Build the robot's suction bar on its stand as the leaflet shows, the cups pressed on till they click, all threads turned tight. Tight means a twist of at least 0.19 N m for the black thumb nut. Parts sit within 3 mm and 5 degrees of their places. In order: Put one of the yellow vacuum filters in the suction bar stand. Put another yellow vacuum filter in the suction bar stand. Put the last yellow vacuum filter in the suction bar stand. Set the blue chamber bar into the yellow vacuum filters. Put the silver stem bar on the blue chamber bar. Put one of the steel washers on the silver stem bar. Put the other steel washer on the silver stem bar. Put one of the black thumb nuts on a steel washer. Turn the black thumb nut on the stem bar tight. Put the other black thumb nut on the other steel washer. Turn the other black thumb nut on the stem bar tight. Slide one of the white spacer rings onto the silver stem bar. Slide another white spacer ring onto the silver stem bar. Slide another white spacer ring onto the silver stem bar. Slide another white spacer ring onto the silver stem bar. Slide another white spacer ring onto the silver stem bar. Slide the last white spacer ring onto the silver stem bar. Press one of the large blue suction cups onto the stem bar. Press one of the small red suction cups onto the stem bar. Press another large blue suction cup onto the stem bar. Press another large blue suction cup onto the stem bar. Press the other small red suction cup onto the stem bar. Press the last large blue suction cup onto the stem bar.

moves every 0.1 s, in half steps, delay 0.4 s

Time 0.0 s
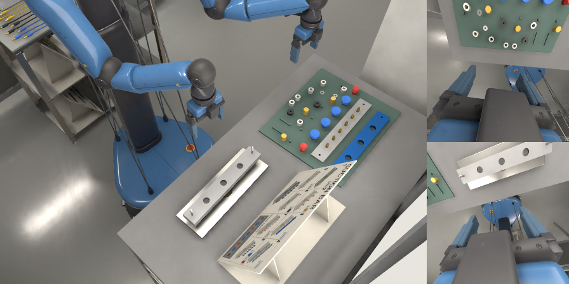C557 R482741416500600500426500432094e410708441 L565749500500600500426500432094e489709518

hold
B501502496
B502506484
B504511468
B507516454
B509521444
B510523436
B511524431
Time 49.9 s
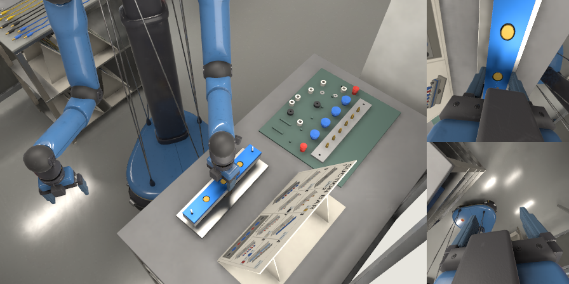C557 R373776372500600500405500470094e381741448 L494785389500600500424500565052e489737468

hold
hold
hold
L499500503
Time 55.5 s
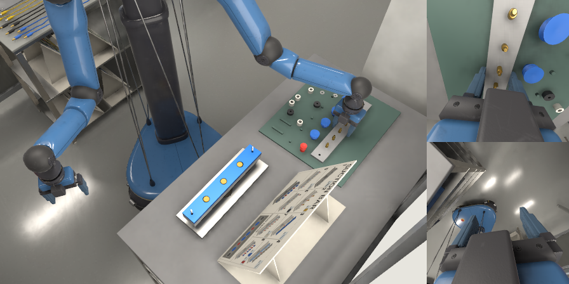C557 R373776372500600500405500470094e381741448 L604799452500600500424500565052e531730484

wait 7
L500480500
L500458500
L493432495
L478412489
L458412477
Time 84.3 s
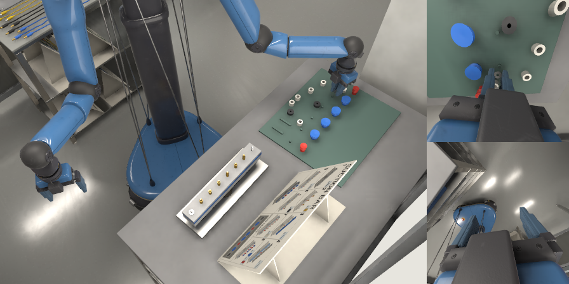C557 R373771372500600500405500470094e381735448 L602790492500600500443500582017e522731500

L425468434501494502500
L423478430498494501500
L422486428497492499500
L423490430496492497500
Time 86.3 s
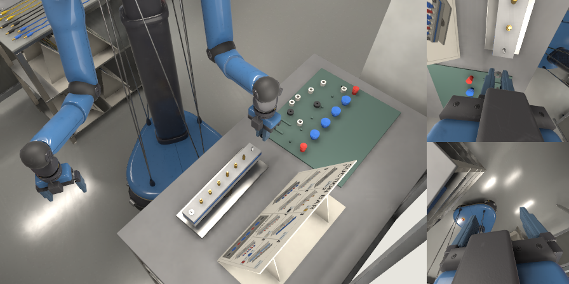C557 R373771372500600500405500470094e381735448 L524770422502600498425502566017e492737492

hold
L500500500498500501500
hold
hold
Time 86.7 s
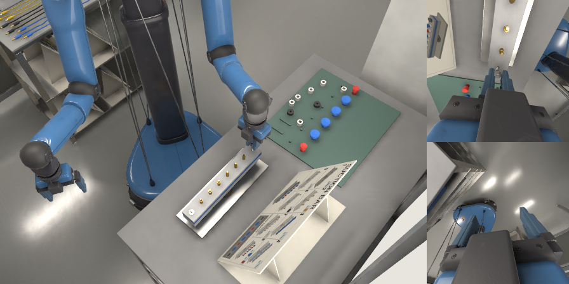C557 R373771372500600500405500470094e381735448 L519773418501600501424500565017e492737489

L500502500
L500506500
L500508500
L500510500
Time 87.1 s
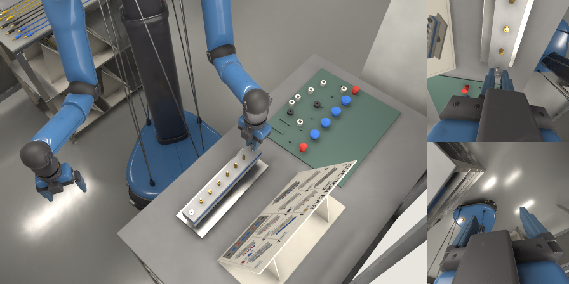C557 R373771372500600500405500470094e381735448 L519773418500600500424500565017e492737490

L500510500
L500510500
L500510500
L500510500
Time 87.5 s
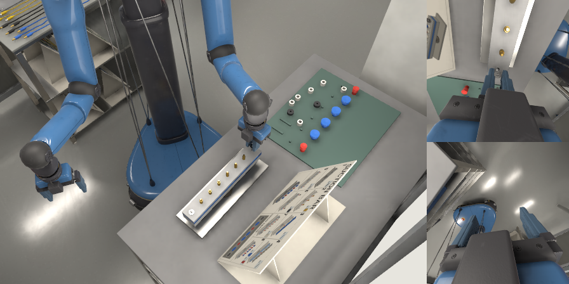C557 R373771372500600500405500470094e381735448 L519774418500600500424500565017e492737490

L500510500
L500510500
L500510500
L500508500
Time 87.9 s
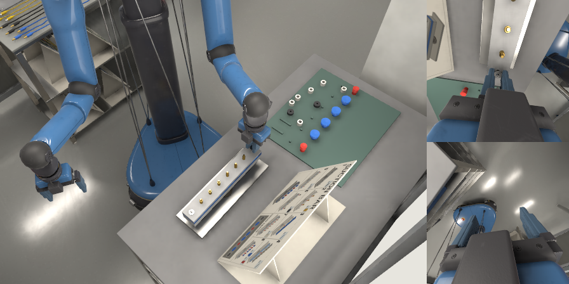C557 R373771372500600500405500470094e381735448 L519777418500600500424500565017e492737491

L500508500
L500510500
L498512501
L500500500
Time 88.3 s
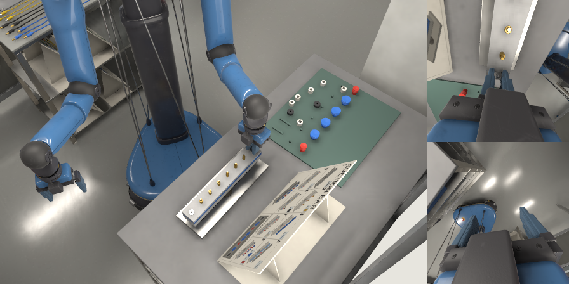C557 R373771372500600500405500470094e381735448 L519779418500600500424500565017e492737491

hold
hold
hold
hold
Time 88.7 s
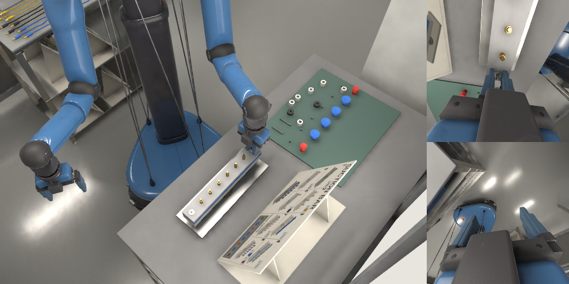C557 R373771373500600500405500470094e381735449 L519780418500600500424500565017e492737491

hold
L500500500500500500519
hold
hold
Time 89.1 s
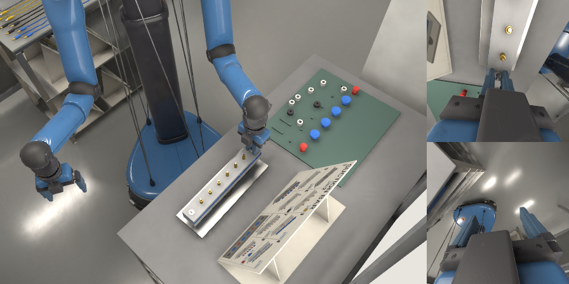C557 R373771372500600500405500470094e381735448 L519780418500600500424500565017e492737491

hold
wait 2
L498498501
L501486502
L503476505
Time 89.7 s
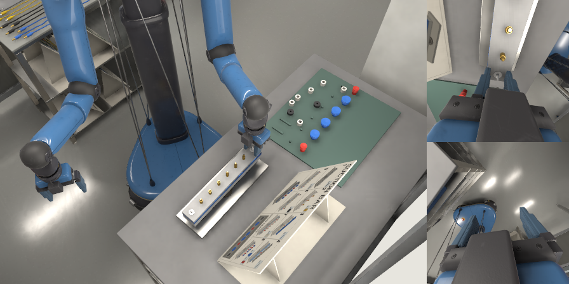C557 R373771372500600500405500470094e381735448 L519780418500600500424500565036e492737491

L512474518
L525480534
L541486555
L554490573
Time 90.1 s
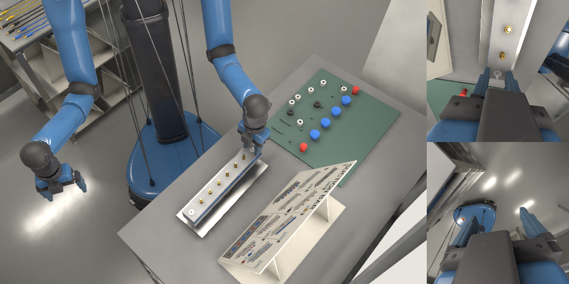C557 R373771372500600500405500470094e381735448 L519777418500600500424500565036e492737491

L558492582
L561496583
L561500583
L561502583
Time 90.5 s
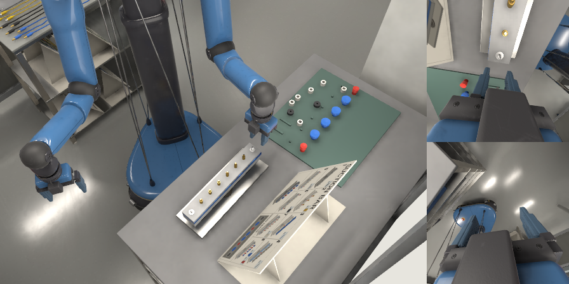C557 R373771372500600500405500470094e381735448 L526774427500600500424500565036e491738495

L559504584
L559510584
L559522579
L556534574
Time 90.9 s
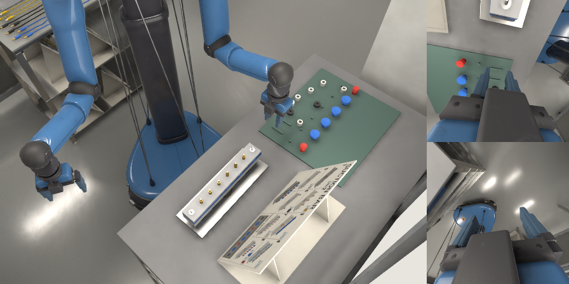C557 R373771373500600500405500470094e381735448 L539773445500600499424500565036e489738502

L544546560
L532556542
L517548523
L507534508
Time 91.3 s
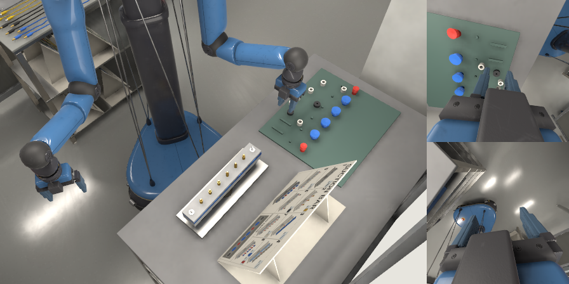C557 R373771372500600500405500470094e381735448 L552777463500600499424500565036e486738504

L501518502
hold
hold
hold
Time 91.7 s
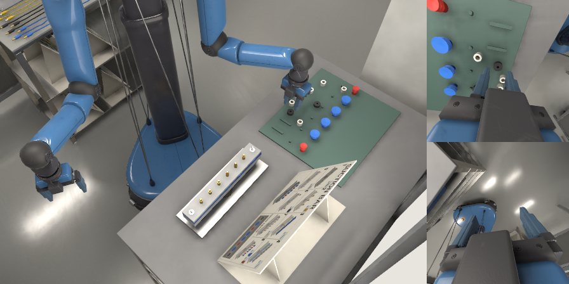C557 R373771372500600500405500470094e381735448 L557787471500600500424500565036e486738504

L500510500
L501524502
L499534503
L498536501
L500532500
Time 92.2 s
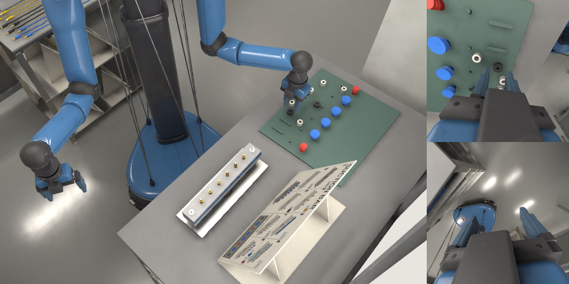C557 R373771372500600500405500470094e381735448 L557788471500600500424500565036e485738505

L500524500
L500512500
hold
hold
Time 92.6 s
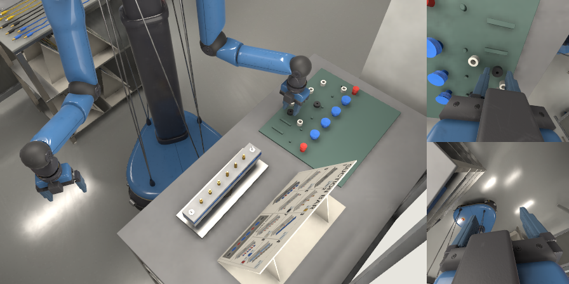C557 R373771372500600500405500470094e381735448 L557795471500600500424500565036e485738505

L500498500500500500484
hold
hold
hold
hold
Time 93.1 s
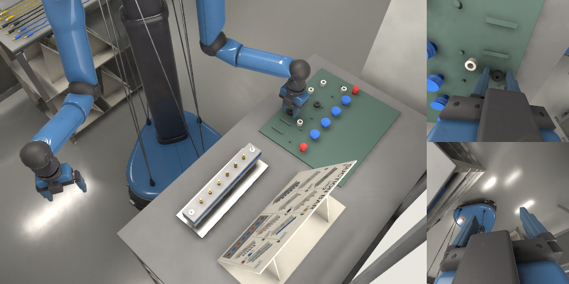C557 R373771372500600500405500470094e381735448 L557798471500600500424500565036e485738505

hold
hold
hold
L500482500
L500460500
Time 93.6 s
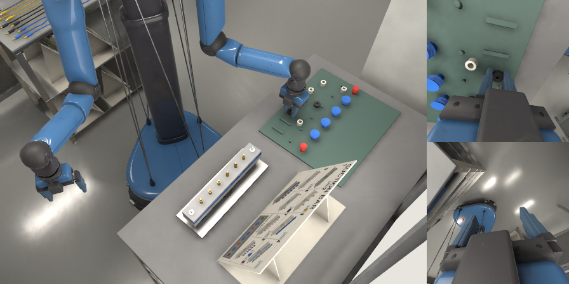C557 R373771372500600500405500470094e381735448 L557798471500600500424500565024e485738505

L493434492
L485418481
L471416463
L458424448500498500500
L447438433497496499500
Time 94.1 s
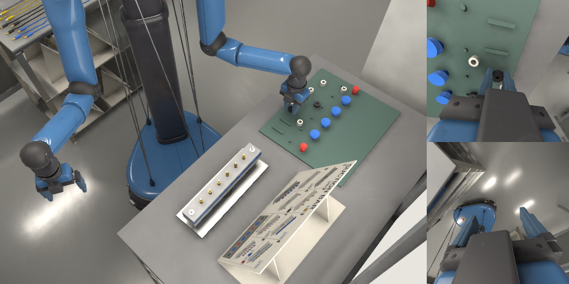C557 R373771372500600500405500470094e381735448 L557792471500600500424500565024e485738505

L442454422494496497500
L437468418494498497500
L433478416494498497500
L434486413493496499500
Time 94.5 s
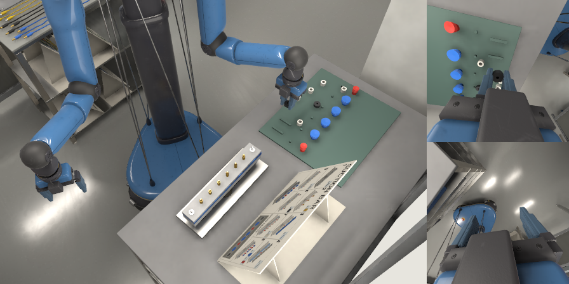C557 R373771372500600500405500470094e381735448 L550775462501600500423501564024e485738505

L434492413
L432496414497498504500
L431500415497496504500
L431500415497496504500
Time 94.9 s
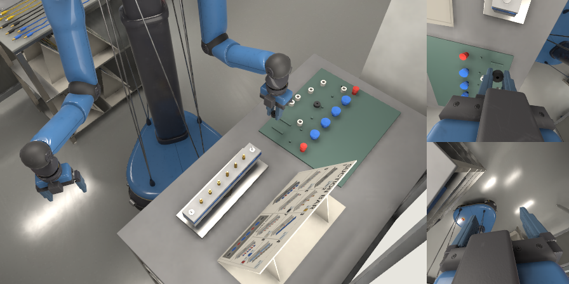C557 R373771372500600500405500470094e381735448 L536768444505600496422506563024e486738505

L430500413500498504500
L432500414503498505500
L432500414503496505500
L431500415504496503500
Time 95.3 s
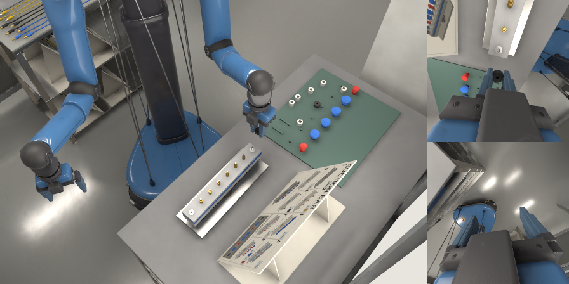C557 R373771372500600500405500470094e382735448 L522767425504600494421506560024e490738498

L431500415505496502500
L432500417505498502500
L432500417504498503500
L431498415501496502500
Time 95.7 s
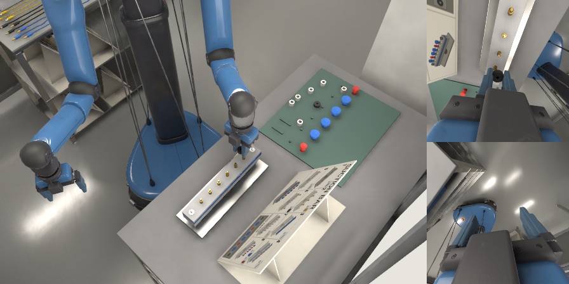C557 R373771372500600500405500470094e381735448 L507767407501600497419503559024e491736484

L432498414
L432500414498498501500
L432502414498496501500
L436506421
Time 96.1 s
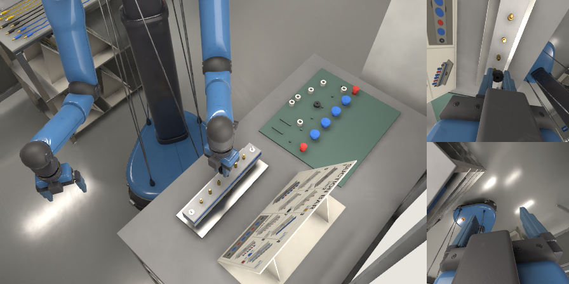C557 R373771372500600500405500470094e381735448 L490767386500600501418500557024e488729463

L444510430498498501500
L462516450
L478518473
L492512490
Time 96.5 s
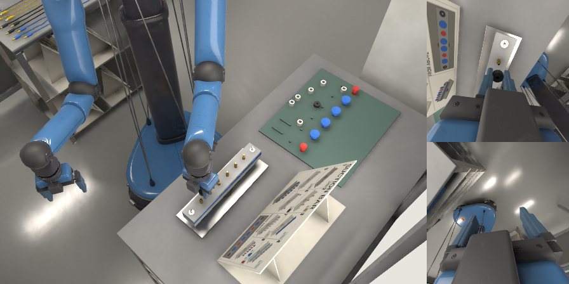C557 R373771372500600500405500470094e381735448 L477768370500600501417500555024e484721450

hold
hold
hold
hold
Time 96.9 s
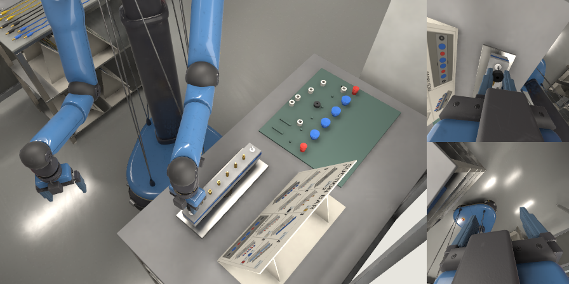C557 R373771372500600500405500470094e381735448 L470772361500600500416500555024e480712440

L499504498
L499506498
L500508500499498498500
L500508500
L500510500500500500500
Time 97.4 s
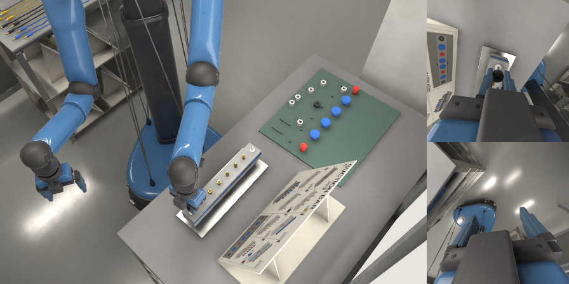C557 R373771372500600500405500470094e381735448 L470772361500600500416500555024e480712440

L500508500
L501508502
L500510500
L500510500
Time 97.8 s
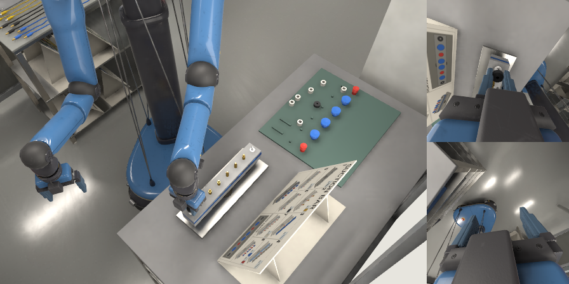C557 R373771372500600500405500470094e381735448 L470774361501600500416500554024e479712440

L500508500
L499510503
L500510500
L500510500
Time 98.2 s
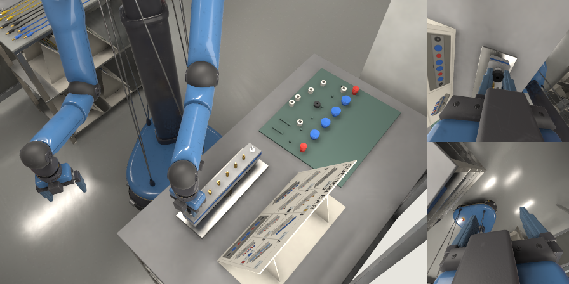C557 R373771372500600500405500470094e381735448 L470776361500600500416500554024e479712440

L500514500
L500516500
L501502497
L500502500
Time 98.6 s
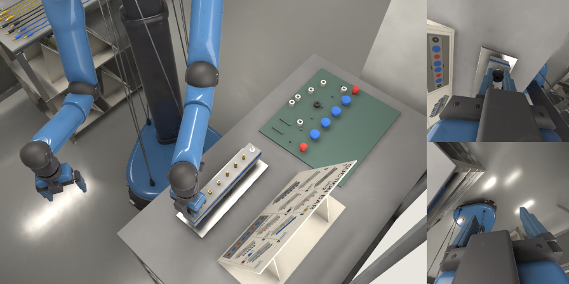C557 R373771373500600500405500470094e381735448 L470777361500600500416500554024e479711439

hold
hold
hold
hold
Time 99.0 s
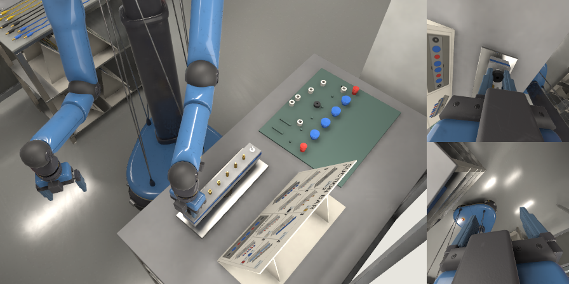C557 R373771373500600500405500470094e381735449 L470777361500600500416500554024e479712440

L500502500500520500500
L500502500500542500500
L500502500500566500500
L500502500500586500500
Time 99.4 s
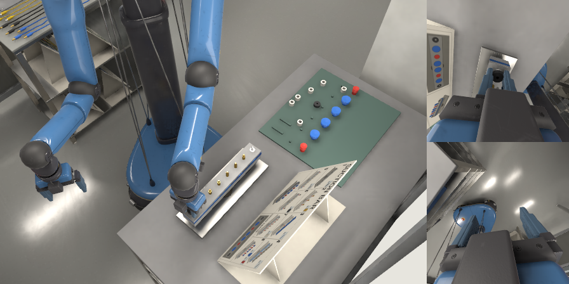C557 R373771373500600500405500470094e381735448 L470777361500600500416500554024e479712440

L500502500500594500500
L500502500500594500500
L500502500500594500500
L500502500500596500500
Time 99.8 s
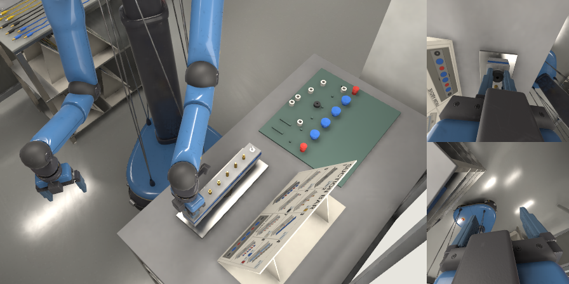C557 R373771373500600500405500470094e381735448 L470777361500600500435500576024e479712440

L500502500500596500500
L500502500500596500500
L500502500500596500500
L500502500500596500500
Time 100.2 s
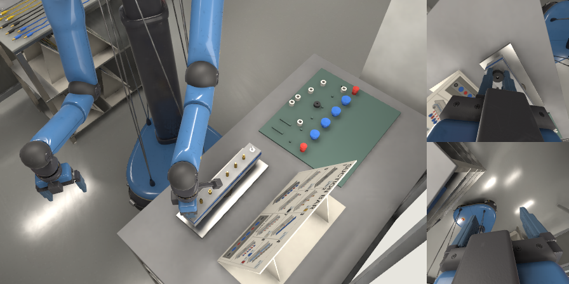C557 R373771373500600500405500470094e381735448 L470777361500600500500500600024e479712440

L500502500500594500500
L500502500500592500500
L500502500500576500500
L499502498501554502500
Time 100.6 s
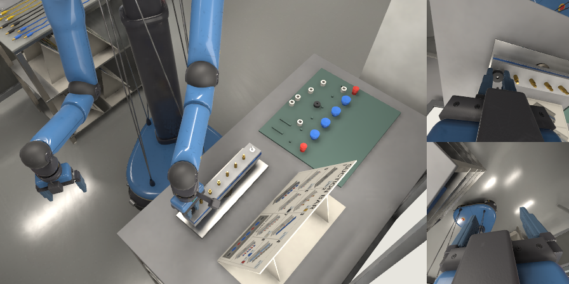C557 R373771373500600500405500470094e381735448 L470777361500600500566500575024e479712440

L499502498501530502500
hold
hold
L500500500500500500500
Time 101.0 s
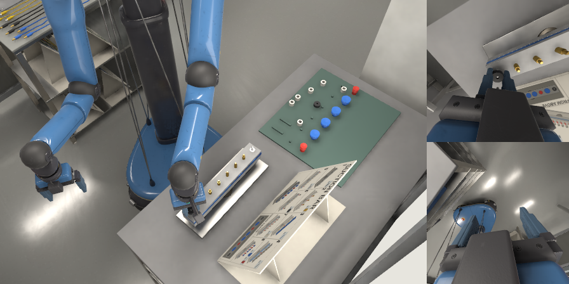C557 R373771373500600500405500470094e381735448 L470777361500600500598500520024e479712440

hold
hold
hold
L499500498500500500510
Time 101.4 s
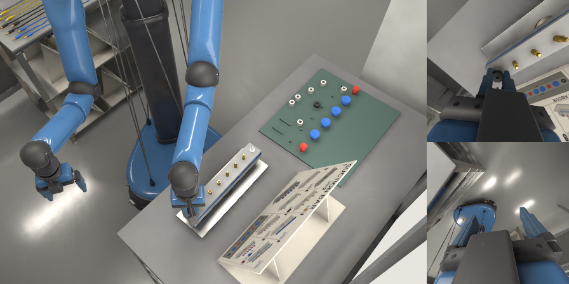C557 R373771373500600500405500470094e381735448 L470777361500600500600500507024e479712440

L499500498500500500509
hold
hold
L500500500
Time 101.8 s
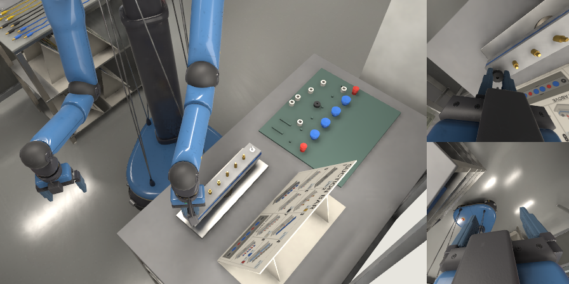C557 R373771373500600500405500470094e381735448 L470777361500600500600500507024e479712440

hold
L501500502500498500500
L500500500500482500500
L500500500500462500500
